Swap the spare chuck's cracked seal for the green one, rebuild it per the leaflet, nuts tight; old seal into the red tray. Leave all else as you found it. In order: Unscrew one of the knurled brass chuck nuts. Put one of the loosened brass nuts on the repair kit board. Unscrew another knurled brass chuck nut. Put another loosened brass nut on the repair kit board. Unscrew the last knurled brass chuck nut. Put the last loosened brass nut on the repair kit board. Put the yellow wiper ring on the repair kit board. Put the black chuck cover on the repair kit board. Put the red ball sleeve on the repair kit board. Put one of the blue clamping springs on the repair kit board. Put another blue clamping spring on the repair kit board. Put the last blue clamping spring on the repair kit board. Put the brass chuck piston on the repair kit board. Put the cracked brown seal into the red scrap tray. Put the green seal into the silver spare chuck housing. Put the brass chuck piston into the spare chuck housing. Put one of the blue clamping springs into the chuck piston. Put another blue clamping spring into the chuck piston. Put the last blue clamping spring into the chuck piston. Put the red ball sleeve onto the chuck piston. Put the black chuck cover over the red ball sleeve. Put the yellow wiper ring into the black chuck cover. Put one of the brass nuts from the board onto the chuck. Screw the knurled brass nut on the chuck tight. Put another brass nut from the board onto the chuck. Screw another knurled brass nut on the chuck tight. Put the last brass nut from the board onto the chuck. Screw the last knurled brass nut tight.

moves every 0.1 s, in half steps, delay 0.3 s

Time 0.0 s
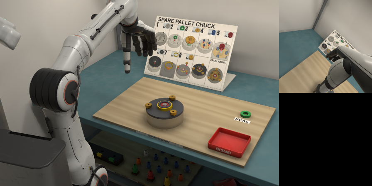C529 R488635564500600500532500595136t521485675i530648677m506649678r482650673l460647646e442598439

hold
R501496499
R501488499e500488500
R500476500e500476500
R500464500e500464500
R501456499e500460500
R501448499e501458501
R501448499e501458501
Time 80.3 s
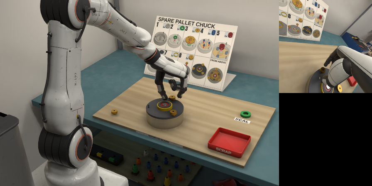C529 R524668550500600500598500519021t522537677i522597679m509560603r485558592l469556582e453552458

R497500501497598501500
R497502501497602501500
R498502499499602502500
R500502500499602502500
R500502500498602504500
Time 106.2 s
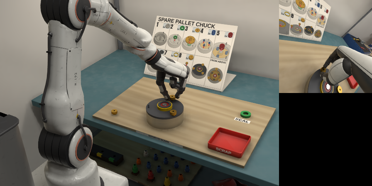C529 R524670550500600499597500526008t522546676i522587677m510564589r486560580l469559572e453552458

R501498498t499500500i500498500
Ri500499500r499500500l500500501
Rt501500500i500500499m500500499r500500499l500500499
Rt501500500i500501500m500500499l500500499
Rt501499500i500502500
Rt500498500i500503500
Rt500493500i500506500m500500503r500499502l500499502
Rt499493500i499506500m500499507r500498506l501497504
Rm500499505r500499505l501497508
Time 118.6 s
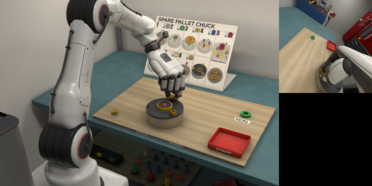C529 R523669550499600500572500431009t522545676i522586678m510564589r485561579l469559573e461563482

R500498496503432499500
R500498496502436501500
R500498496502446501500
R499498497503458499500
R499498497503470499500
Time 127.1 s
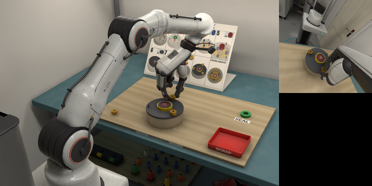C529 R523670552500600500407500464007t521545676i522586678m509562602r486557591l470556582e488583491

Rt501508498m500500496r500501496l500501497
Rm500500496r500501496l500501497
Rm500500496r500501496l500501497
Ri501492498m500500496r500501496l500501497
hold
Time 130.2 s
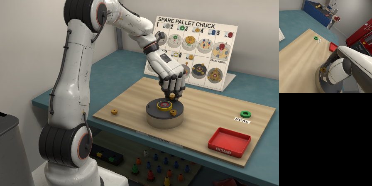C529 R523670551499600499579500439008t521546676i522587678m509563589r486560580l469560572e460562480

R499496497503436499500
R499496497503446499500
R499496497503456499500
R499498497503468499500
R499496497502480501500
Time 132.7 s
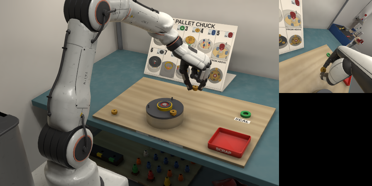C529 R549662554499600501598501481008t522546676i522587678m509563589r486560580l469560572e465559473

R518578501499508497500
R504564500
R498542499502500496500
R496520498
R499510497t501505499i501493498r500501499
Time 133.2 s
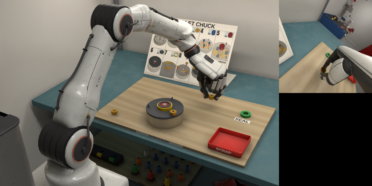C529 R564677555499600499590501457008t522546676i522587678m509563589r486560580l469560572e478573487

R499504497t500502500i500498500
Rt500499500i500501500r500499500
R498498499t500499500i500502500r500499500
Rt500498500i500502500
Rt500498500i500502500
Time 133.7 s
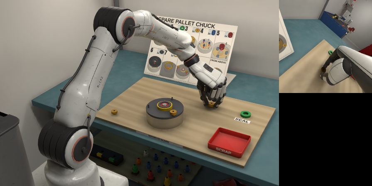C529 R564684555500600500590500457009t522545676i522587678m509563589r486561579l469560572e479574488

Rt500495500i499506500m500499502r500500502l500499502
Rt500494500i499508500m500497505r500499505
Rt500495500i499506500m500499510l501497507
Rt500497500m500500507r500498509l501498504
Rm499500505l501498507
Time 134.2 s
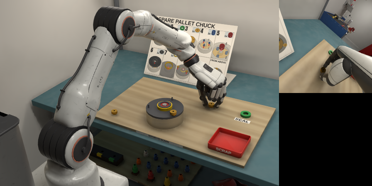C529 R564684555500600500590500457014t521542677i522591678m510563590r486560580l469559572e479574488

Rm499500503r500499506l501499506
Rm499500503r500500503
Rm500500503r500500503
Rm500500503l500500501
Rm500500503
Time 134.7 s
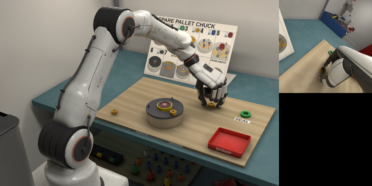C529 R564684555500600500590500457021t521537677i521597678m509561600r486557591l470556582e479574488

Rm500501503
hold
Rm500501502
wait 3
R499486497
R499472497
R500452500
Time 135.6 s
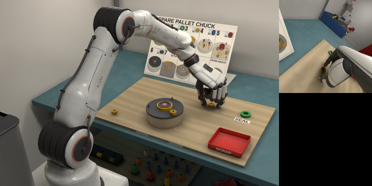C529 R564684555500600500590500457021t521537677i521598678m509561605r486557594l469555584e479574488

R498436499500504500500
R490422492500514500500
R483420486499528502500
R474444481499544502500
R467470477499556502500
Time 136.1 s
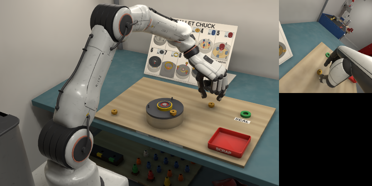C529 R564672555501600500589500454021t521537677i521598678m509561605r486557594l469555584e477572486

R462490474497564501500
R463498473497566501500
R463502473499564502500
R462502470499566502500
R462502470498566504500
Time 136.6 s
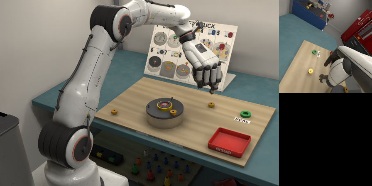C529 R556661550501600501558500418021t521537677i521598678m509561605r486557594l469555584e476573488

R463502473498566504500
R463502473498566504500
R462502470499566502500
R462502470499566502500
R462500470500568504500
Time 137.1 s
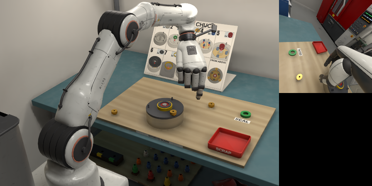C529 R546662543501600501500501400021t521537677i521598678m509561605r486557594l469555584e481579492

R462502470500568504500
R463502468499566502500
R462500470499564502500
R464498471501564503500
R467498473501560503500
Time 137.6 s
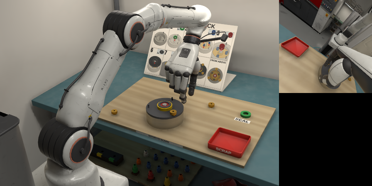C529 R536662535501600500442501419021t521537677i521598678m509561605r486557594l469555584e485578488

R469500474501554503500
R471500477501546503500
R477500480501540503500
R478502481502538501500
R480506482502534501500
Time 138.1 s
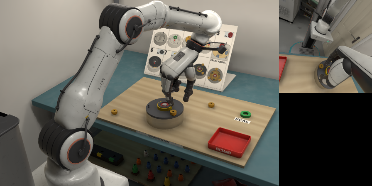C529 R527662528501600499408501461021t521537677i521598678m509561605r486557594l469555584e484570478

R484510487502524501500
R490514492502514501500
R496508495502506501500
hold
hold
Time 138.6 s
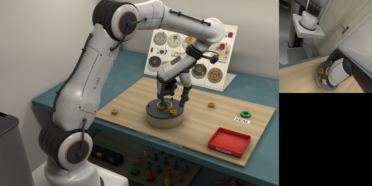C529 R523664525500600499401500490021t521537677i521598678m509561605r486557594l469555584e482565470

hold
R499506497
R499514497
R501518498
R501516498502500501500
R499512497
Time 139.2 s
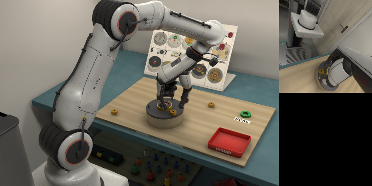C529 R523665524500600500400500491021t521537677i521598678m509561605r486557594l469555584e482565470

R498508499
R498504499
hold
hold
Rt500503500i500496500
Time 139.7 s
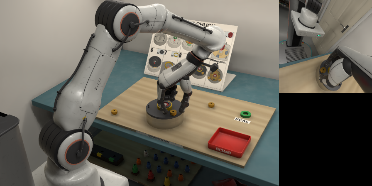C529 R523670524499600500400499491021t521537677i521598678m509561605r486557594l469555584e483566471

Rt500508500i501490500
Rt500501500i500497499
Rt500505499i500494498m500500498r500500498l501500499
Rt500503500i500495500m499500500r499500500l501500500
Ri500498501
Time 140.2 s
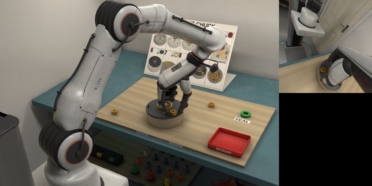C529 R523670524499600500400499491014t521541677i522591679m509562605r486557594l469555584e483566471

Rt500503500i500504500m500500501r500500501l500500501
Rt500499500i500497499
Rt500503499i500493499m500500499r500500499l500500499
Rt500506498i501489498m500499495r500500496l501500496
Rt500507498i501490497l501501496
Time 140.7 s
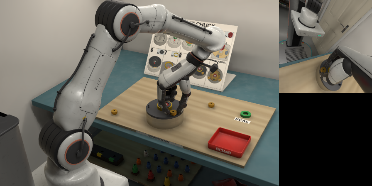C529 R523670524499600500400499491010t522545676i522591678m509562605r486557594l470555584e483566471

Ri501490497m500500495r500500496l501501496
Rm500500495r500500496l501501496
Ri501491498r500501496
Rm500500496r500501496l500501497
Rt501506499m500500496r500501496l500501497
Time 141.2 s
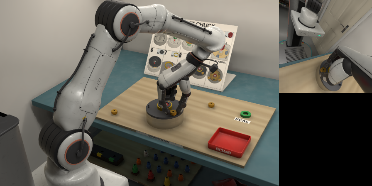C529 R523670524499600500400499491007t522546676i522587678m509561600r486557589l470556580e483566471

hold
Rm500500496r500501496l500501497
hold
Rm500501497r499502497l500501498
hold
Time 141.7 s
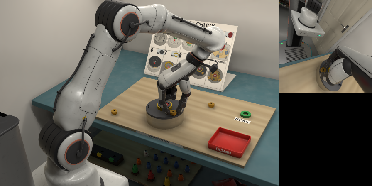C529 R523670524499600500400499491007t522546676i522587678m509562594r486558583l470558575e483566471

Rm500502498r499502499l500501499
hold
R499498497500498500500
R499498497501492498500t501507498i502490497r500501499
R498500499499486497500
R498500499498474499500
R499498497500462500500t500508498
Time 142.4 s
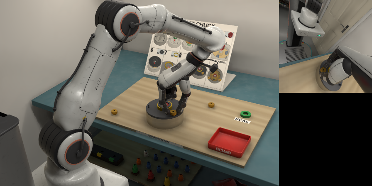C529 R523670524499600500400499491008t522546676i522587678m509564589r485560580l469560572e483566471

R499498497500448500500
R496498498498436499500
R498498499498432499500
R499498497498430499500
R499498497498432499500
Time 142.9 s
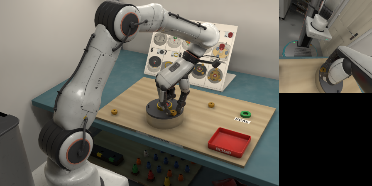C529 R522670524500600501408500462008t522546676i522587678m509564589r486561579l469560572e482567475

R498498499498432499500
R499498497498432499500
R499498497498430499500
R499498497499430497500
R499498497499430497500
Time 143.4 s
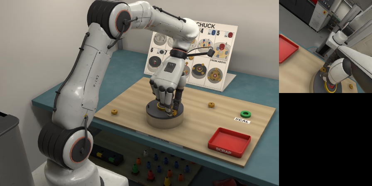C529 R522670524499600501449501414008t522546676i522587678m509564589r486561579l469560572e476567479

R499498497498432499500
R499498497498430499500
R499498497499432497500
R499498497501432498500
R499498497501430498500
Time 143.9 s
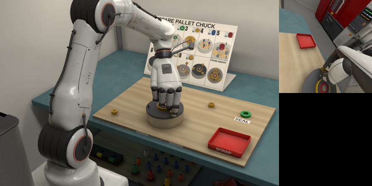C529 R522670524499600500513501401008t522546676i522587678m509564589r486561579l469560572e466561475

R499498497501432498500
R499498497501434498500
R499498497501432498500
R499498497501432498500
R499498497501434498500
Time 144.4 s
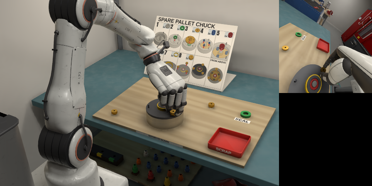C529 R522670523500600500571500430008t522546676i522587678m509564589r486561579l469560572e456554463

R499498497502432501500
R499498497502436501500
R500498496503444499500
R499498497503456499500
R499498497503470499500
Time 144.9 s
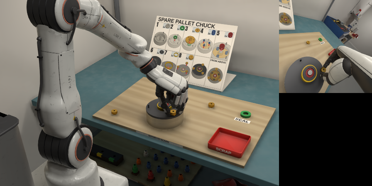C529 R522670523500600499599500487008t522547676i522587678m509564589r486561579l469560572e448549446

R501498498503480499500
hold
hold
hold
Rt500504499i500495499
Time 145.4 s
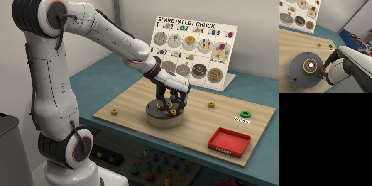C529 R523670523501600500597500526008t522547676i522587678m509564589r486561579l469560572e444549438

Rt500501500i500501500
Rt500499500
Rt500498500i500501500
Rt500498500i500502500
Rt500497500i500503500
Rt500493500i500507500m500499506r500498505l501498504
Rt499493500i499506500l500498504
Rm500498511r500496506l501497508
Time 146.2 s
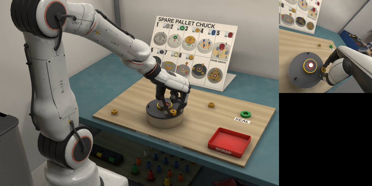C529 R523670523501600500597499526011t522544676i522590678m509564589r486561579l469560572e443549437

Rm499500506r500498507l500499505
R498494499500506500500m499502505r500500506l500500505
R498484499500518500500m500500503r500500506l501500502
R498480499500538500500m500500503r500500503l501500502
R500486500499560502500m500500503r500500503l501500502
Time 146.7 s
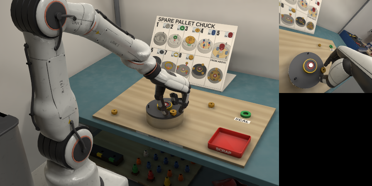C529 R523670523500600500597499526021t522537676i521597678m509562599r486557587l469556579e443549438

R500494500499580502500m500500503l500500502
R499498502497594501500l500499502
R499500502497604501500
R499502502497608501500m500500501l501499501
R499502502499608502500
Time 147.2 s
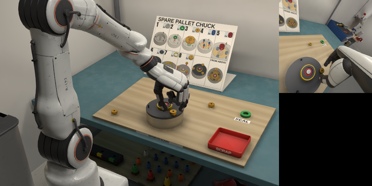C529 R522666523500600501598500482022t521537676i521598678m509562604r486557593l469557583e447549444

R499502502499610502500
R500502500498612504500
R502502501498612504500
R502502501501610503500
R503502499501612503500
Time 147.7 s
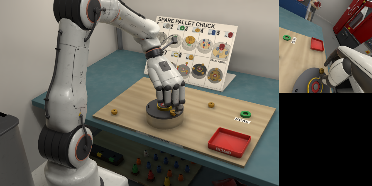C529 R522666523501600501537501407022t521537676i521598678m509562605r486557594l470555585e460557469

R501500498501608503500
R503500499502610501500
R504500497504604502500t500504500i500494499
R502498496504590502500t500510501i501488500
R502502496504572502500t500501500i500497499
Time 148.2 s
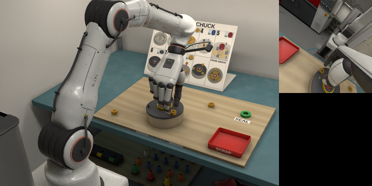C529 R522666524501600499438500421022t521537676i521598678m509562605r486557594l470555585e477567478

R502512496504550500500t500506499i500494499m500500497r500500497l500500497
R502516496504530500500t500503500i500497500m499500500r500499500l501500500
R499512497t500503500i500498501r500500501l500500501
R501506498t500498500i500501500
R499502497t500502499i500497499r500501499l500500499
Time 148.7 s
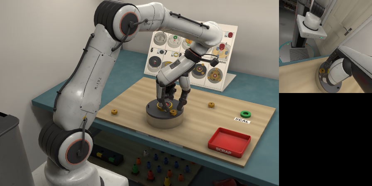C529 R523668524500600498401500486013t521542676i522590677m509562605r486557593l470555584e482566472

R499500497502496501500t501506498i501493498m500500496r500500496l501500496
R498498499502490501500t501508498i501492498l501501496
R498500499501482498500i501492498m500500495r500500496l501501496
R498500499499470497500m500500496r500500496l501501496
R498498499498456499500m500500496r500500496
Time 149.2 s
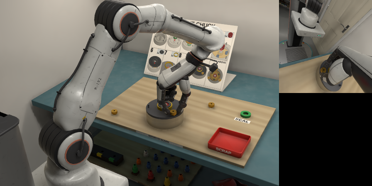C529 R523670524499600500401499490009t521545676i522588678m508562604r486557592l470555583e483566471

R498498499500444500500t499507499m500500496r500501496l500501497
R498498499500436500500m500500496r500501496l500501497
R498498499498430499500m500500496r500501496l500501497
R496500498496430498500t499507498m500500496r499501496l500501497
R496500498498432499500m500500496
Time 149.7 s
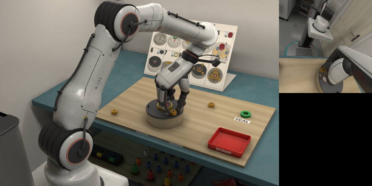C529 R522670524500600501409500458008t523545676i522587678m509562597r486557586l470557577e482567475

R498498499498430499500m500501496r499502498l500501498
R499498497498428499500
R497498496498430499500
R497498496498432499500r500502499
R499498497499432497500
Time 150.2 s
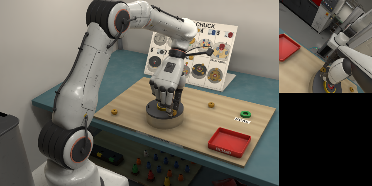C529 R522670524499600501454501411008t523546676i522587678m509563591r486559581l469559573e475566479

R499498497499430497500
R497498496499430497500
R497498496499432497500
R497498496498430499500
R499498497500428500500
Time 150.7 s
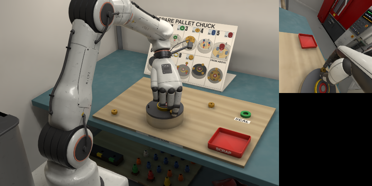C529 R522670524499600501518501402008t522545676i522587678m509564590r486561580l469559572e465560474

R499498497501430498500
R497498496501430498500
R499498497501432498500
R499498497503432499500
R499498497503432499500
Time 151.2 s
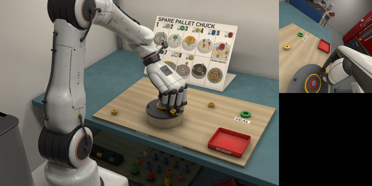C529 R522670523499600500575500433008t522546676i522587678m509564590r486561580l469559572e455553462

R499498497501432498500t498506498m500500499
R499498497501438498500
R499498497503448499500
R499498497503460499500
R499498497503474499500
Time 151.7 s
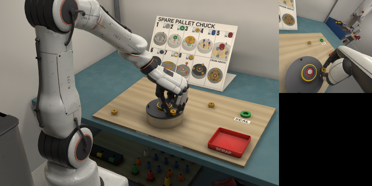C529 R522670523500600499600500492008t522546676i522587678m509564589r486561580l469559572e447549445

R499498497502484501500
R499498497502492501500
hold
hold
Rt499503500i500495499
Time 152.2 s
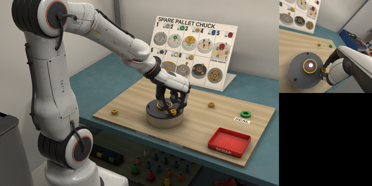C529 R523670523500600500597500526008t522546676i522587678m509564589r486561580l469559572e444549438

Rt500501500i500499500
Rt500499500i500501500
Rt500498500i500501500
Rt500497500i500502500
Rt500497500i500502500
Rt500494500i500507499m500500503r500499502l500499502
Rt500494500m500498510r500500505l501497508
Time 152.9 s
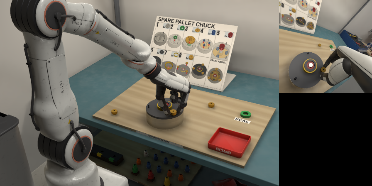C529 R523670523500600500596500526011t521545676i522590678m509564589r486561580l469559572e443549437

Ri499504500m500500508r500498505l500499506
Rm500497507r500497509l500499503
R500494500500506500500m500498506l501498504
R500484500500518500500t500499501r500501505l502498504
R500480500500536500500r500500503l501498504
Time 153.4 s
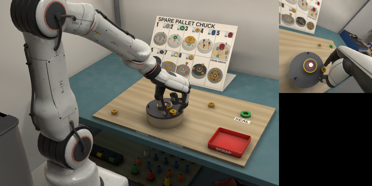C529 R522670523500600500596500526021t521537676i521597678m509562597r486560585l469557578e443549437

R498486499500558500500m500501502r500500502l501500503
R498494499500576500500m500501502
R499498502497588501500m500501502r500499501
R499500502497600501500m500501502l500501501
R499502502497608501500
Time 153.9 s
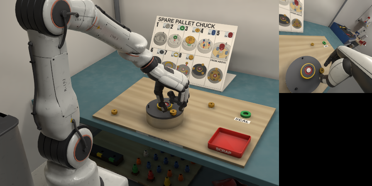C529 R522666523500600501600500492021t521536677i521597678m509560603r486558593l470555584e445549440

R499502502499610502500
R499502502498610504500m499501501
R499502502498610504500
R499502502499610502500
R500502500501610503500
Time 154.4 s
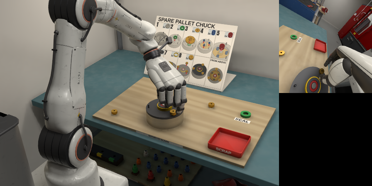C529 R522666523501600501550500413021t521536677i521597678m509561605r486557594l470556585e456554464

R503500499501612503500
R503500499501610503500
R501500498504610502500
R501500498504606502500t500505500i500496500
R504498497504592502500t500507500i500490500
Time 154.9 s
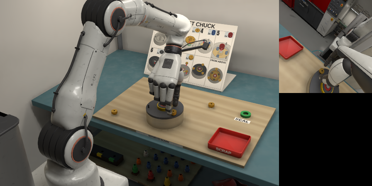C529 R522666524501600499450500413021t521536677i521597678m509562605r486557594l470556585e473565478

R504500497504574502500i501492500
R501508498504556502500t500506500i501494500
R501516498504534500500t500502499i501498499
R499514497504516500500t500506498i501494498m499500498r500500498l500500498
R500506496t500501500i500499500m499500500r499500500l501500500
